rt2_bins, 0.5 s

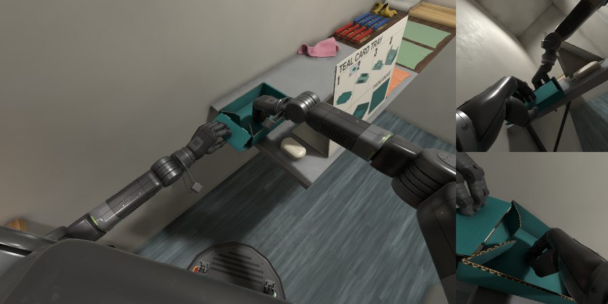R 609 42 816, 17 19 -97, 62 74 25, 0, tips 10 44 119, 21 48 125, 3 52 125, -13 51 122, -27 53 109. L 476 131 835, 69 -45 -56, -47 31 -83, 17, tips 16 -36 121, 21 -67 124, 4 -68 123, -13 -72 121, -27 -74 109. Base. Head 14 52. Camera 96 20 1336, 54 15 -83, 24 -97 -2

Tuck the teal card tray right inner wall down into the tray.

0 128 128 128 128 128 128 255 128 128 128 128 128 128 128 128 128 128 128 128 128 128 128 129 127 133 123 120 129 199 127 139 133 128 123 129 128 123 129 128 128 128 128 127 128 128 128 128 128 128
